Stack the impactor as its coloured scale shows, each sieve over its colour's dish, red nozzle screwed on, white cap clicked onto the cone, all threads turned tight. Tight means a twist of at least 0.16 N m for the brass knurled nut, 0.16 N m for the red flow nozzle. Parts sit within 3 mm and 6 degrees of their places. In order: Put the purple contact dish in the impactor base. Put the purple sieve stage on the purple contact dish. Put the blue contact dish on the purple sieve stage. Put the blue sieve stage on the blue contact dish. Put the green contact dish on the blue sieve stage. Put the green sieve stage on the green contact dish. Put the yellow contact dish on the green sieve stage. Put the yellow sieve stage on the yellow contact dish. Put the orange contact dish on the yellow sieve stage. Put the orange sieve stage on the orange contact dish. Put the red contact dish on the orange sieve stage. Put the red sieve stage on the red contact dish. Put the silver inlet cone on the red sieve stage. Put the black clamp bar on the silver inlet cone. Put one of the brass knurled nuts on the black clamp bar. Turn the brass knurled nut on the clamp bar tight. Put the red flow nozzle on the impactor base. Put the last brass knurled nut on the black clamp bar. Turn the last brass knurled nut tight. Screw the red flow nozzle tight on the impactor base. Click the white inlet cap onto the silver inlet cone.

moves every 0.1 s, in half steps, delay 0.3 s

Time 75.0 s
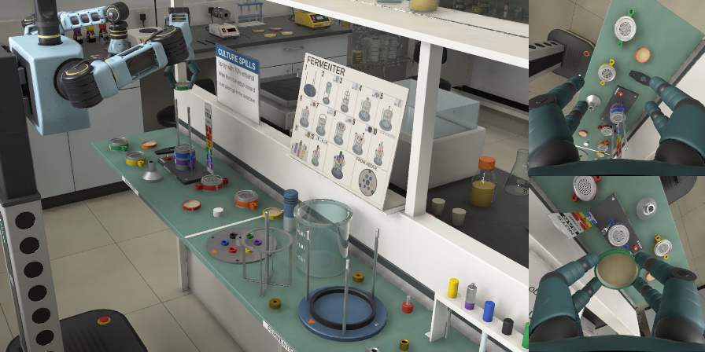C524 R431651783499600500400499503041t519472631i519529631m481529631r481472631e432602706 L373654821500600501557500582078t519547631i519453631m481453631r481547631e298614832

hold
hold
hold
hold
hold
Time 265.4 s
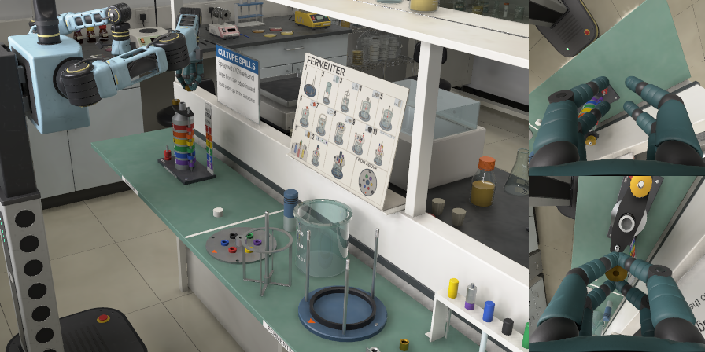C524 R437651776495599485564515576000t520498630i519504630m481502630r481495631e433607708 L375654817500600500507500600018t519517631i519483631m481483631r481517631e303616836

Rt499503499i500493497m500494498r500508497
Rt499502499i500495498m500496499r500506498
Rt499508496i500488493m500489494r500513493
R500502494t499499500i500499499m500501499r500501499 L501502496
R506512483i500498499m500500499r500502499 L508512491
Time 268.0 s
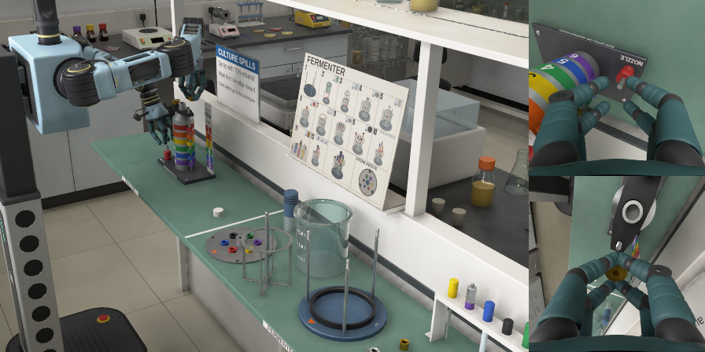C524 R439658772495599485563515576000t520498630i519505631m481502630r481495631e437610704 L410708802530594485437532571018t519517631i519483631m481483631r481517631e325634837

R480530506 L500538494503506497500
R487532501m500493496 L500546494
R494528500 L501548496
R497524497t499508497i500488494m500488494r500513493 L499540496
R499522496t499505498i500491495m500492496r500510495 L499530496
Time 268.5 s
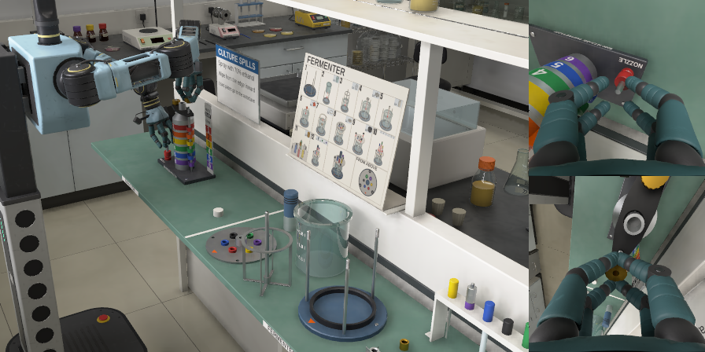C524 R436661773495599485563515576000t520498630i519504631m481502630r481495631e436612705 L411712802531594485438532572018t519517631i519483631m481483631r481517631e326636836

R499522496t499504498 L497518497
R499518496t499502499i500493497m500495498r500507497
Rt499503498i500492496m500494497r500508496
Rm500493497r500509496
Rt499504498i500491496m500492496
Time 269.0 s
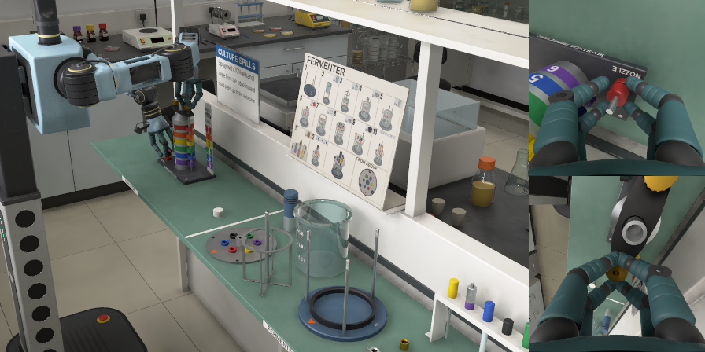C524 R436667774495599485563515576000t520499630i519505631m481502630r481496631e436614705 L411720802531594485439532573018t519517631i519483631m481483631r481517631e328639835

Rt499505498i500489495m500490495r500511495
hold
Ri500490495m500491495r500510495
Rt499503498i500492496m500493496r500508495
Rt499496500i500499499m500501499r500501498
R499498496t499489501i500507500m500510500r500492500
R499496496t499487502i500511501m500513501r500489501
R497496494508500497500t499488502i500512502m500513502r500489501
R499500493525500491500i500509501m500510501r500492500
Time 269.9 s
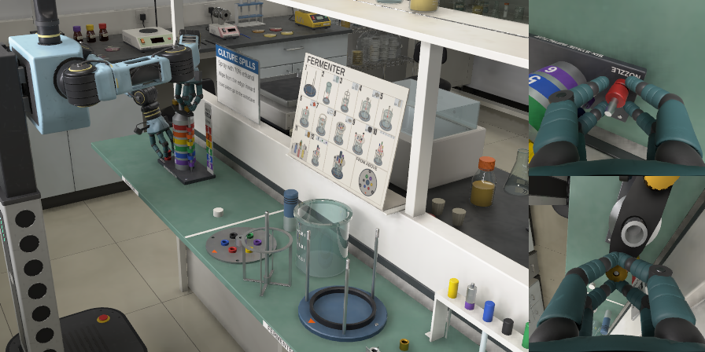C524 R436668774495599485563515576000t520498629i519505630m481502630r481496630e437615705 L411721802531594485439532573018t519517631i519483631m481483631r481517631e328639835

R499502493533490490500t500498500i500503500m500503500r500497500
R499502493524472493500t500501500
R497500494511466497500i500498500r500501500
Rm500499500
R499498499501488501500i500499500
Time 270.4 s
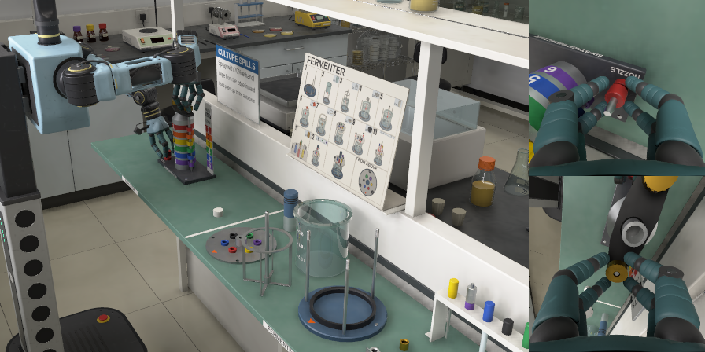C524 R436669774499600495563505578017t519484631i519517631m481517631r481484631e440615699 L411721802531594485439532573018t519517631i519483631m481483631r481517631e328639835

R499498499
hold
R499500496500500500500
Rt500506500i500495500m500495500r500505500 Lt500496500i500504500m500504500r500495500
R499500496500504500500 L499498499501504501500
